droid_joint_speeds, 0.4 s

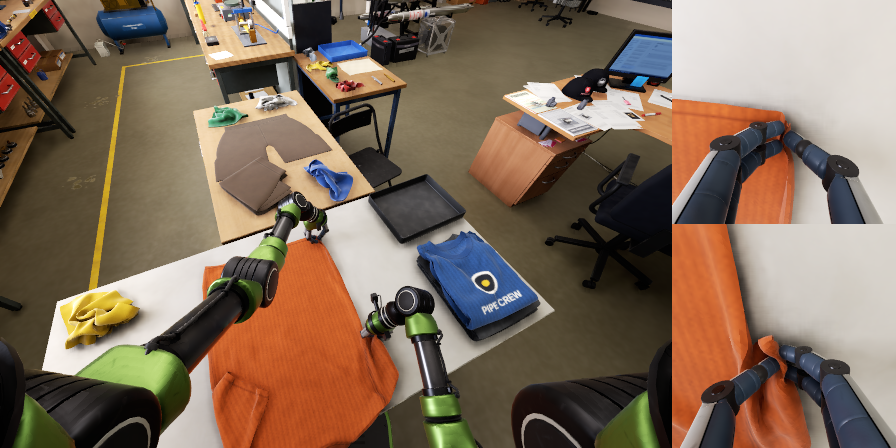R joints -5 -17 113 41 -100 84, 340 -124 17, 3 2 -100, 28 -96 -1, 0, tips 0 -12 145, 12 3 147, -12 3 147. L joints -8 41 36 39 -61 105, 706 76 18, 0 0 -100, 38 -92 0, 0, tips 0 8 146, 12 -8 146, -12 -8 146. Torso joints 667. Base. Head 0 52. Camera 107 0 867, 62 0 -79, 0 -100 0

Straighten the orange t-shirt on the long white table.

[0.02, -0.03, 0.10, 0.03, -0.02, 0.00, 1.00, 0.000, 0.033, -0.026, 0.000, -0.025, -0.019, 0.000, -0.025, -0.019, 0.00, -0.06, 0.18, -0.04, -0.09, 0.08, 1.00, 0.000, -0.017, -0.019, 0.000, 0.016, -0.012, 0.000, 0.015, -0.011, 0.000, 0.000, 0.000, 0.000, 0.00, 0.00]
